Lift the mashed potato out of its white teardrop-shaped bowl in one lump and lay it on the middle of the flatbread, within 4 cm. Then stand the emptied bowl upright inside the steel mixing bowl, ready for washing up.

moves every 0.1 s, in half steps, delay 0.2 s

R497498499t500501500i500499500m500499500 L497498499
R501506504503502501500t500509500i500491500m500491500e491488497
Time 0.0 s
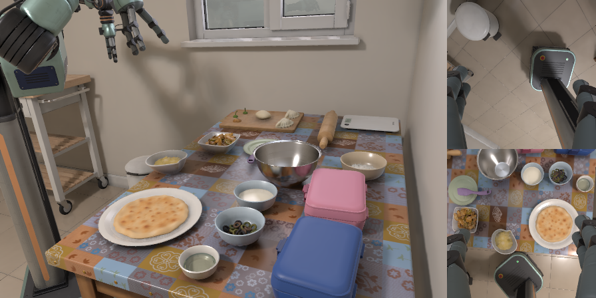C523 R452517482542590491471504404126t500425646i512574647m488574647e399508428 L371545654500600500536500407126t500575645i512426647m488426647e296472675

R505516511507504503500t500512500i500488500m500488500e481474494
R509530520511510505500t500511499i500489499m500489499e479470495
R514544531516514506500t500508499i500490499m500490499e486472497
R518560541521518510500t500506500i500489500m500489500e493480500
R518570544525522512500t500506500i500488500m500488500e497474502
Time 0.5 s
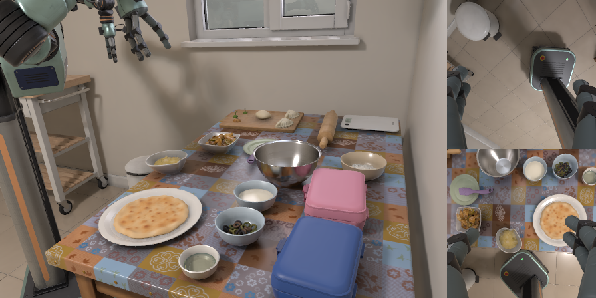C523 R453522485539592494466508406105t500438646i512560647m488560647e396504427 L371545654500600500536500407126t500575645i512426647m488426647e296472675

R513572544525526512500t500506500i500488500m500488500e496462505
R508572543523526513500t500507500i500495500m500495500e500454510
R502570542522526514500t500508500i500495500m500495500e505454514
R500568539522526514500t500509500i500496500m500496500e512456518
R496568537520528515500t500499500i500499500m500499500
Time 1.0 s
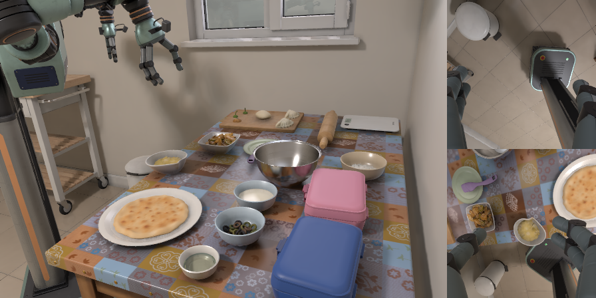C523 R457541496528596506445521419081t500448646i512546647m488546647e395495428 L371545654500600500536500407126t500575645i512426647m488426647e296472675

R492568534518528516500t500504500i500493500m500493500
R488566532517528518500t500502500i500499500m500499500
R487566531517530518500t500505500
R483564528515530519500t500503500i500498500m500498500
R481562525514530517500t500511499i500491499m500491499
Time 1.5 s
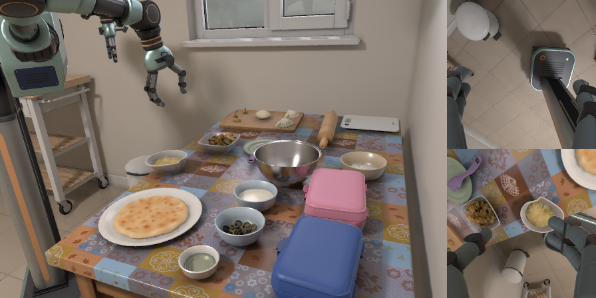C523 R455560506516597516423522440070t500454646i512541647m488541647e399483434 L371545654500600500536500407126t500575645i512426647m488426647e296472675

R479562522511532517500t500501500i500501500m500501500
R476562519510532518500
R474558515508530519500
R472556512505530518500
R474556508504530517500
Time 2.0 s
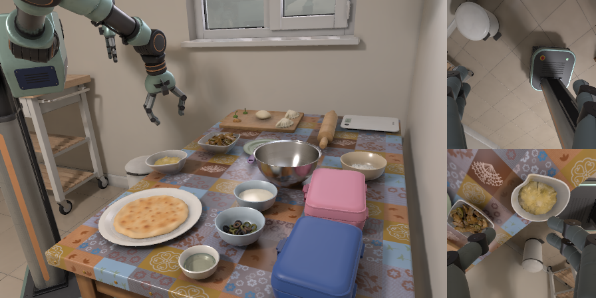C523 R450577512506597523407513466066t500458646i512541647m488541647e408478442 L371545654500600500536500407126t500575645i512426647m488426647e296472675

R475558505503526515500
R481560504502520513500
R487556502500512507500
R493546500
R496532501500502500500
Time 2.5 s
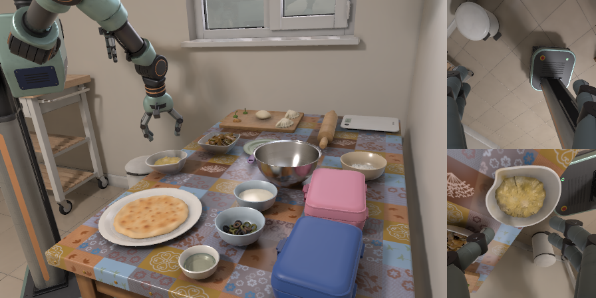C523 R444594514497597525401500489068t500457646i512542647m488542647e420477454 L371545654500600500536500407126t500575645i512426647m488426647e296472675

R499516498
R499506498
hold
hold
R497498499
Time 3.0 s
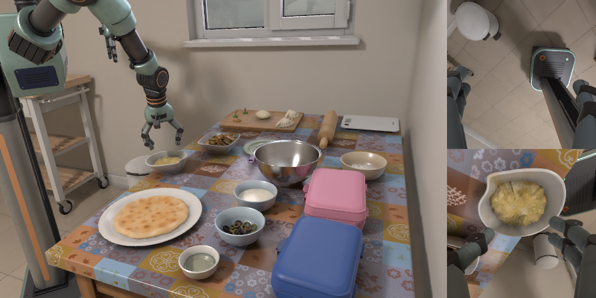C523 R444599514498597525400500490068t500457646i512542647m488542647e423478457 L371545654500600500536500407126t500575645i512426647m488426647e295472675

hold
R497498499503498501500
R499502498503496501500
R500506500506492501500
R501510502508486502500
R502516503511482502500
R499524503511480502500
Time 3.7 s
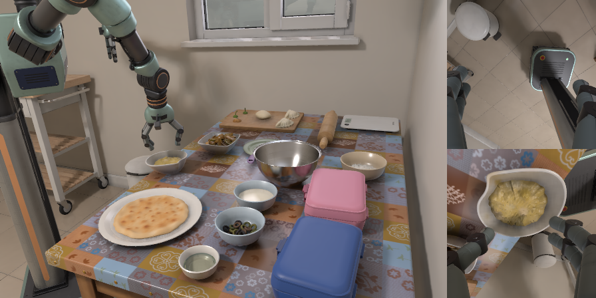C523 R444599515496596527401500487068t500457646i512542647m488542647e424479457 L371545654500600500536500407126t500575645i512426647m488426647e295472675

R499532503511482502500
R501534502
R500534500
R497528499
R497524499
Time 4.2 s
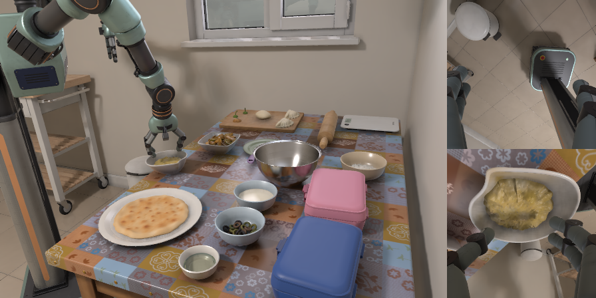C523 R445606516490593535404499473068t500457646i512542647m488542647e429483462 L371545654500600500536500407126t500575645i512426647m488426647e295472675

R499520498
R499516498
R499508498
hold
hold
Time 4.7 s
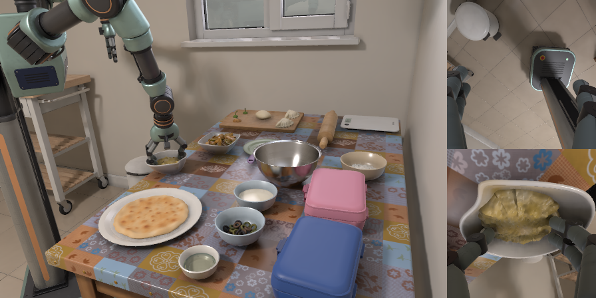C523 R445613516490593535404499473068t500457646i512542647m488542647e433486468 L371545654500600500536500407126t500575645i512426647m488426647e295472675

hold
hold
R496498498
R494496499
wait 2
Rt500501500i500499500m500499500
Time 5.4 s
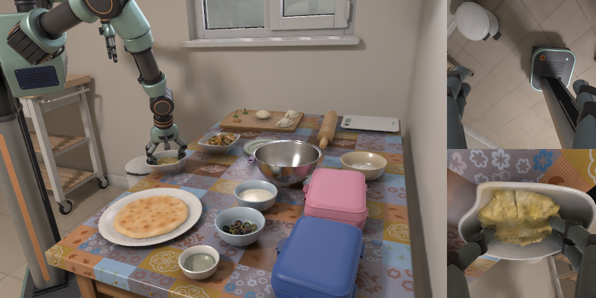C523 R444613516490593535404500473068t500457646i512542646m488542647e433486468 L371545654500600500536500407126t500575645i512426647m488426647e295472675

R497502499t500509500i500491500m500491500
R499504498t500512500i500488500m500488500
R499506498t500512500i500488500m500488500
R496506498t500512500i500488500m500488500
R496508498t500513500i500488500m500488500
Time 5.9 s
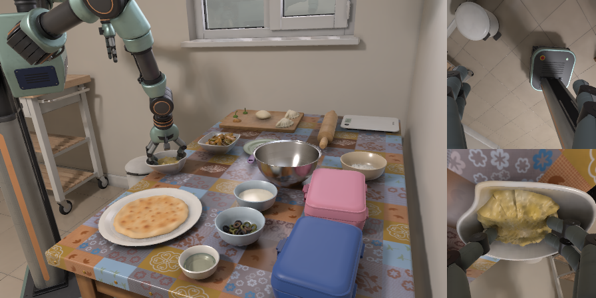C523 R444614516490593535404500473058t500462646i512538647m488535647e434486468 L371545654500600500536500407126t500575645i512426647m488426647e295472675

R496508498t500499499i500495500m500488500
R499508498i500501500m500487500
R499508498t500505499i500497499m500498499
R499508498t500513498i500493498m500497498
R499508498t500517497i500489498m500495497
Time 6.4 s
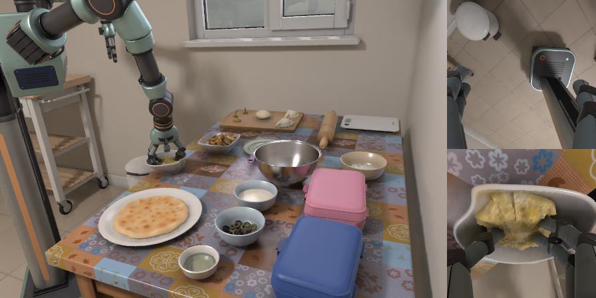C523 R444615516490593535404500473044t500466646i512531647m488522648e435487470 L371545654500600500536500407126t500575645i512426647m488426647e296472675

R498508497t500515496i500489498m500492497
R498508497t500512497
hold
Rt500509498i500492499
Rm500494499
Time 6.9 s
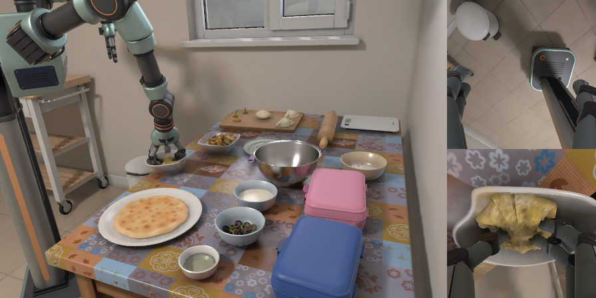C523 R444616516490593535404500473031t500476644i512528646m488520645e435488471 L371545654500600500536500407126t500575645i512426647m488426647e296472675

Rt500508498i500492499
Rt500508498m500494499
Rm500494499
R498502497i500493499
R498500497t500507498i500493499m500494499
R498498497t500507498i500493499
R496498498t500508498i500493499m500494498
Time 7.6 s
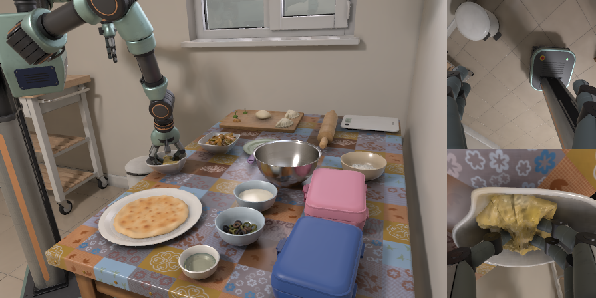C523 R444616516490593534404500473024t500480644i512524645m488518645e435488471 L371545654500600500536500407126t500575645i512426647m488426647e296472675

R496498498i500493499
R498496497m500494498
Ri500493498
Rt500507498m500494498
Rt500507498i500492498
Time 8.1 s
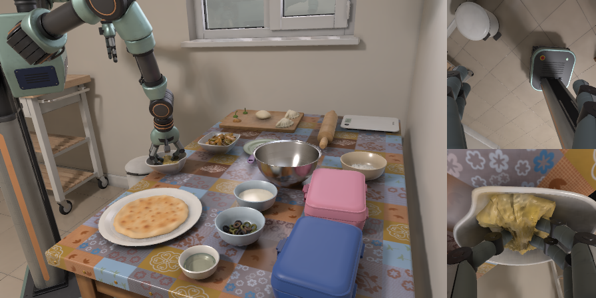C523 R444615516490593535404500473021t500481644i512523646m488516645e435487470 L371545654500600500536500407126t500575645i512426647m488426647e295472675

Rm500494499
Rt500507498
R499498498t500508498
R499496498m500494498
R500496500i500493499
R500494500t500508498i500492499m500493498
R499494498
R499492498i500492498m500493498
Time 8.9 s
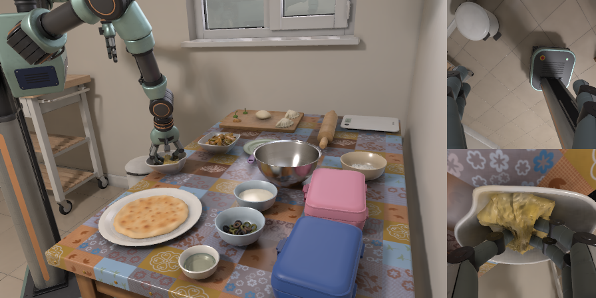C523 R444615516490593535404500473018t500483644i512521646m488515646e434487469 L371545654500600500536500407126t500575645i512426647m488426647e295472675

R499490498t500508497i500491498m500492498
R499488498
R499486498t500509497
R497482499
R497476499i500492497m500493497
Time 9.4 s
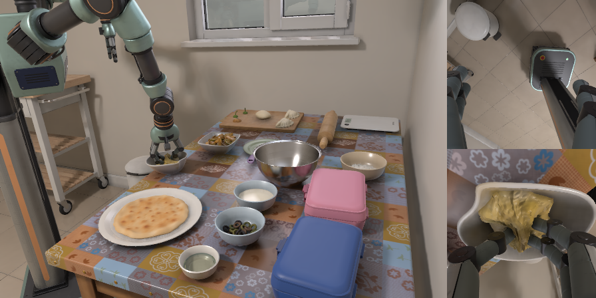C523 R445614516490593535404500473015t500484644i512519646m488513646e433486468 L371545654500600500536500407126t500575645i512426647m488426647e295472675

R497468499t500509497
R499460498i500492497m500492497
R499444498 L497500499
R496432498i500492498
R496430498
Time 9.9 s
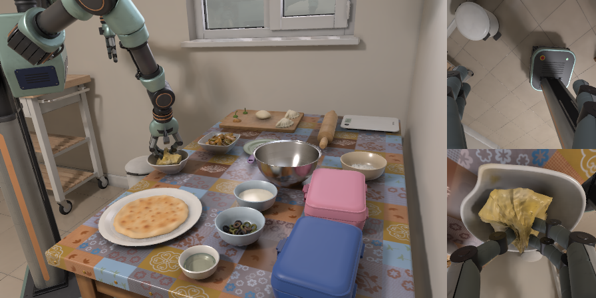C523 R445607516490593535404500473012t500486644i512518646m488512646e429483462 L371545654500600500536500407126t500575645i512426647m488426647e295472675

R496440498
R497456499t500509497i500492498
R497470499500498500500m500493498
R499484498
Rt500509496i500492497m500492497
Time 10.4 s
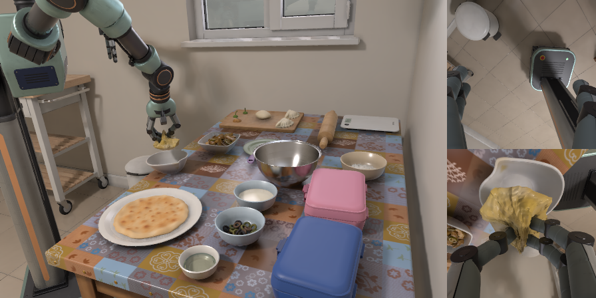C523 R445592516490593535404500473010t500486644i512517646m488511645e418481450 L371545654500600500536500407126t500575645i512426647m488426647e296472675

Rm500492497
hold
hold
R500496490500496500500t500508497i500494498m500494498
R503496479500488500500t500507497
R506498462501480502500m500495498
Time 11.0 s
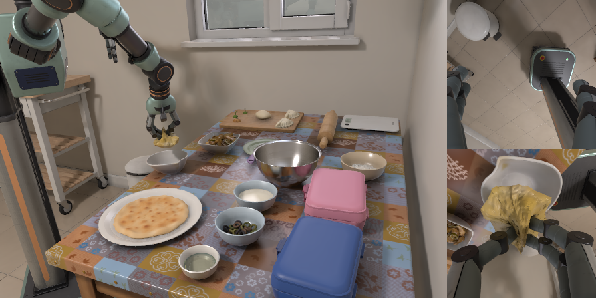C523 R445591515490593534404500472009t500487644i512516646m488510646e417481448 L371545654500600500536500407126t500575645i512426647m488426647e296472675

R506500448499472503500t500506498i500495498
R508500437501466504500
R507500432499464506500
R507500432498462504500t500506498m500495499
R506500431498460504500
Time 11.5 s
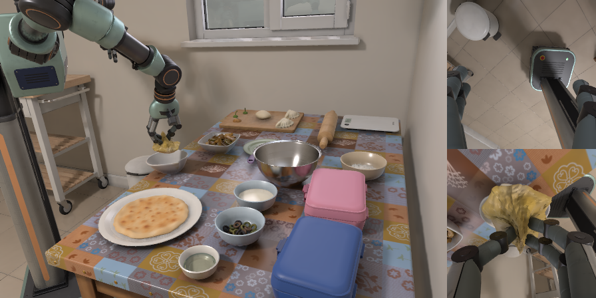C523 R447591503480593532413498451010t500486645i512516646m488510646e412489440 L371545654500600500536500407126t500575645i512426647m488426647e296472675

R504500432501460504500
R504502432501462504500i500495499m500495498
R502504431498460504500
R499504431498460504500
R497504432498462504500
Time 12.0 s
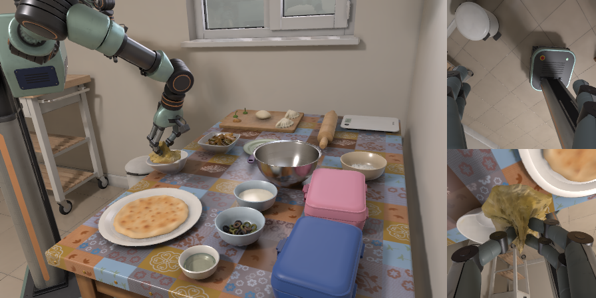C523 R448592485467592522435495424010t500486645i512516646m488510646e411494437 L371545654500600500536500407126t500575645i512426647m488426647e296472675

R496506430499460506500
R494508431499460506500
R491508434498460504500
R488512433499460503500
R488514433501462504500
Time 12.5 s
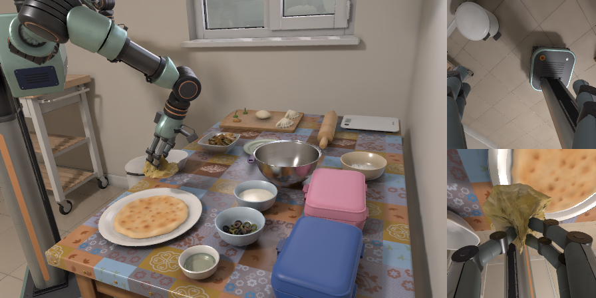C523 R448594466457590508466492406009t500486645i512515647m488510646e412495438 L371545654500600500536500407126t500575645i512426647m488426647e296472675

R487518434499462506500
R487522439498464504500
R489534449499470503500
R492544464499478503500
R495546482498488501500
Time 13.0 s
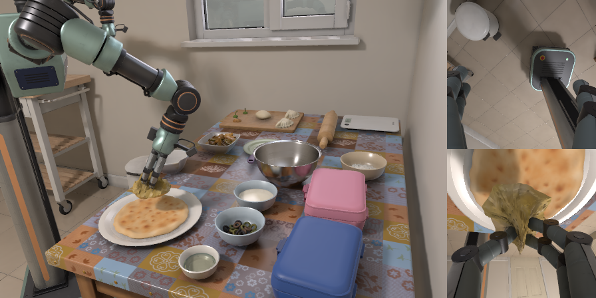C523 R445600449454588493499491400009t500486645i512515647m488510646e410501435 L371545654500600500536500407126t500575645i512426647m488426647e296472675

R498542497
R498532501
R498524501
hold
R498504501
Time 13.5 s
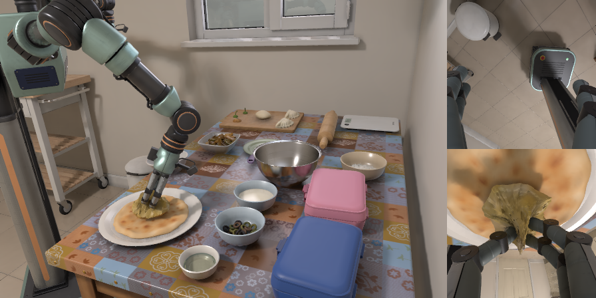C523 R444611445453588489507491401009t500486645i512515647m488510646e419500443 L371545654500600500536500407126t500575645i512426647m488426647e296471675

hold
hold
R497498499
R497494499t500498500i500502500m500504500
R496492501t500484501i500514500m500518501
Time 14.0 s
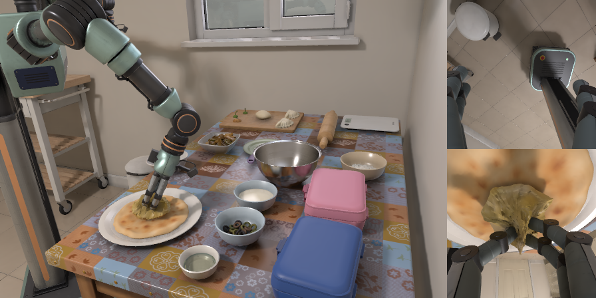C523 R444612446454588489507491401009t500487645i512515647m488510646e421500444 L371545654500600500536500407126t500575645i512426647m488426647e296472675

R496492501t500475501i500522500m500526501
R497490499t500477500i500520500m500523500
R500490500m500515500
R498486501
R497480499m500503500
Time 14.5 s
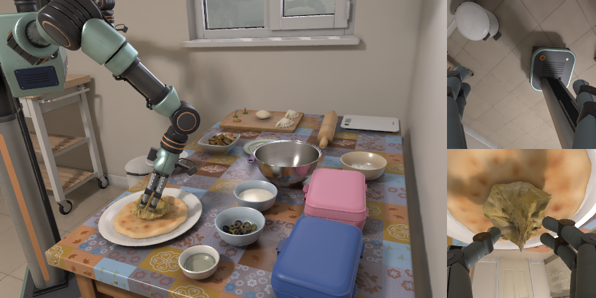C523 R444610446454588489507491401055t500463646i512536647m488534647e419500443 L371545654500600500536500407126t500575645i512426647m488426647e296472675

R500472500
R503464501
R509448506
R513436513502498499500
R517436532508490494500
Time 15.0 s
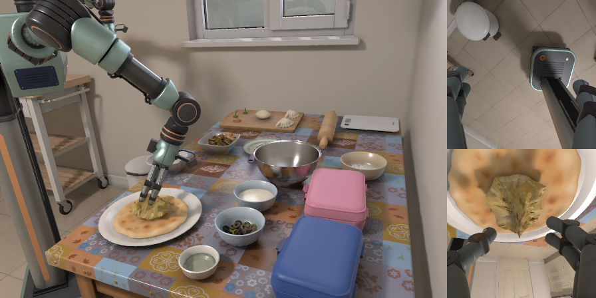C523 R445604446454588489507491401062t500459645i512539647m488538647e415500439 L371545654500600500536500407126t500575645i512426647m488426647e296472675

R513450551515484490500
R512464567519478485500
R508478572520476484500
R507488570523476484500
R505494564521478485500
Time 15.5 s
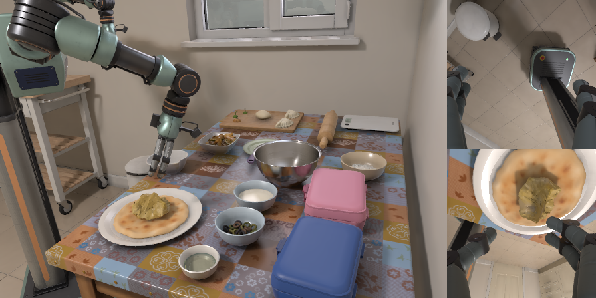C523 R450591458463593493519501402062t500459645i512539647m488539647e407501433 L371545654500600500536500407126t500575645i512426647m488426647e296472675

R506496554518482488500
R503496544515484490500
R501496530510488493500
R499498520507492495500
R500498510
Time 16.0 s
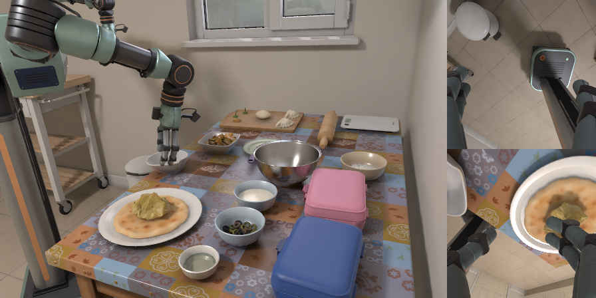C523 R452590473474596503537513408062t500459645i512539647m488539647e406501432 L371545654500600500536500407126t500575645i512426647m488426647e296471675

hold
hold
hold
R497498499502500499500
R496502505504496499500
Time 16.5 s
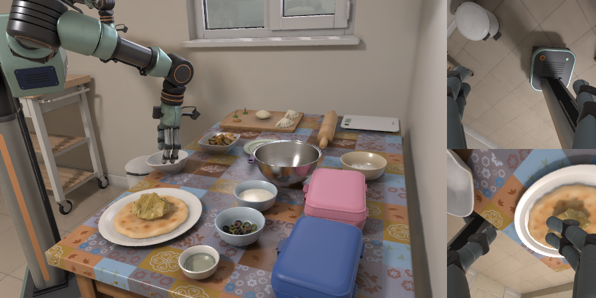C523 R452590475475597504539514409062t500459645i512539647m488539647e407499433 L371545654500600500536500407126t500575645i512426647m488426647e296472675

R496506512511490498500
R496512522517484493500
R495516535525478490500
R494520545531470489500
R496520554535466484500e481566486
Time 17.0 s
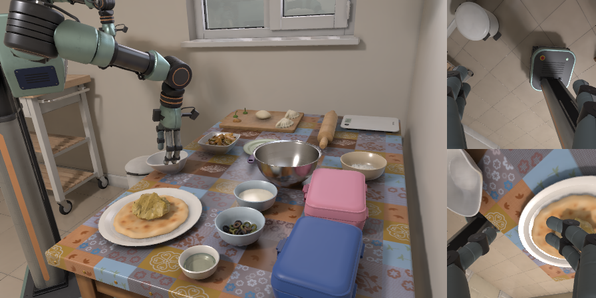C523 R452592478477597511547521414062t500459645i512539647m488539647e405503431 L371545654500600500536500407126t500575645i512426647m488426647e296472675

R499518566539462479500e474590486
R500514575541460475500e474598494
R502508578540460473500e474590501
R504502580539462471500
R504498580536466471500
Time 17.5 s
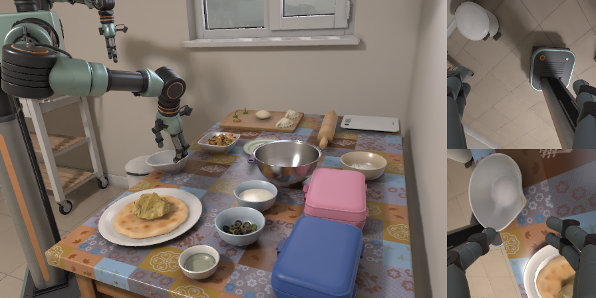C523 R452597495486592536576534445062t500459645i512539647m488539647e399522428 L371545654500600500536500407126t500575645i512426647m488426647e296472675

R505492574533470470500
R503490565527474472500
R504488553522480475500
R501490538515486483500
R500492522508492490500
